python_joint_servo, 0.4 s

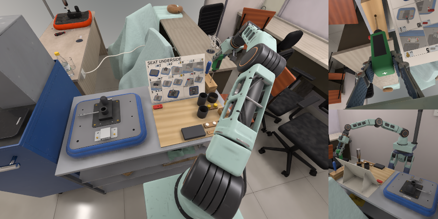R joints 47 66 26 39 -2 50 -41, 730 -424 269, 57 0 -82, -1 100 0, 41. Torso joints 394. Base. Camera -6 117 774, 61 -14 -78, -23 -97 0
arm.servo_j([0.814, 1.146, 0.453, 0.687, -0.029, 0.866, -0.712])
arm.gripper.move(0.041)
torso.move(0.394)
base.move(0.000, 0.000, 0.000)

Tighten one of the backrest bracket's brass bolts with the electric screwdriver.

arm.servo_j([0.842, 0.969, 0.457, 0.999, -0.014, 0.724, -0.665])
arm.gripper.move(0.032)
